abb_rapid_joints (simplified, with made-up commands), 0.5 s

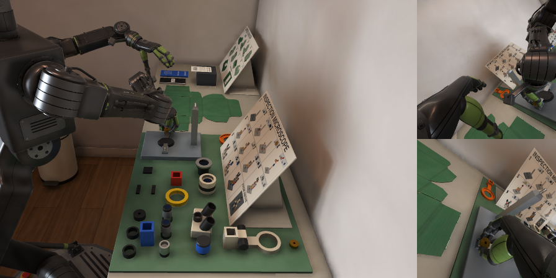R joints 64 -2 -85 64 33 -104 122, 530 -9 58, 0 1 -100, 53 -85 -1, 16, tips 16 31 124, 24 61 125, 6 64 125, -10 41 57, -21 41 52. L joints 61 35 -46 66 114 -65 -63, 601 128 256, 13 -49 -86, -23 83 -50, 96, tips 15 12 123, 21 -106 124, 4 -106 125, -13 -107 122, -28 -104 102. Torso joints 439. Base. Camera -244 -915 778, 63 55 -54, 69 -73 6
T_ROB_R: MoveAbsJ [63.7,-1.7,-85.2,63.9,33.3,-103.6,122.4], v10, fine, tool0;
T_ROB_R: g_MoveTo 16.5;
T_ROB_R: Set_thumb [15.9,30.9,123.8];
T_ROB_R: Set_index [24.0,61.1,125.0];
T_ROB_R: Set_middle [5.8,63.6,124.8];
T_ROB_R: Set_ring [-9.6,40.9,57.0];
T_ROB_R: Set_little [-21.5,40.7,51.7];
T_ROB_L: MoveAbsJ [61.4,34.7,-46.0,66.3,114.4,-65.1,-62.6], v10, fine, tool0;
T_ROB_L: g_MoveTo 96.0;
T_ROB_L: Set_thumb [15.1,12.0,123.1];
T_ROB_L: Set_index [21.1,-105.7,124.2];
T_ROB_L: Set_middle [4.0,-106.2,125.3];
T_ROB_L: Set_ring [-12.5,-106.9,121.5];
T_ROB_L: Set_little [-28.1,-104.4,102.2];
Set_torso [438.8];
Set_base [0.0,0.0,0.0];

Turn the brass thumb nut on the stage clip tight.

T_ROB_R: MoveAbsJ [66.8,-8.8,-87.4,49.3,42.8,-106.7,134.6], v150, fine, tool0;
T_ROB_R: g_MoveTo 25.1;
T_ROB_R: Set_thumb [15.5,25.2,123.9];
T_ROB_R: Set_index [24.2,66.4,125.4];
T_ROB_R: Set_middle [6.0,68.6,125.1];
T_ROB_R: Set_ring [-9.6,41.1,57.8];
T_ROB_R: Set_little [-21.1,40.8,51.7];
T_ROB_L: MoveAbsJ [61.4,34.7,-46.0,66.5,114.4,-65.0,-62.6], v10, fine, tool0;
Set_base [0.0,0.2,0.0];
